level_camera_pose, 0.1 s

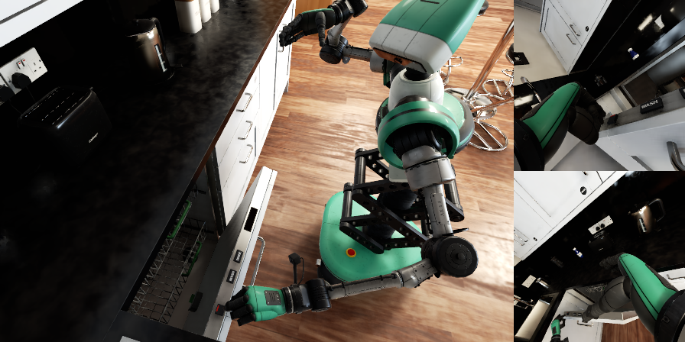R 129 397 850, -36 31 -88, -92 3 38, 96, tips 15 -12 123, 21 106 124, 4 106 125, -13 107 122, -28 104 102. L -69 775 242, -81 56 -15, 55 83 10, 0, tips 21 -44 80, 18 -47 124, 6 -44 75, -10 -40 66, -22 -39 59. Camera 1610, 0 75 66, 100 0 0
R532599463464531412408503538096t500500500i500500500m500500500r500500500l500500500 L483694310419556485555583510000t500500500i500500500m500500500r500500500l500500500

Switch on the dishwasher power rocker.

R532599463465531412408503538096 L482694310i500499501
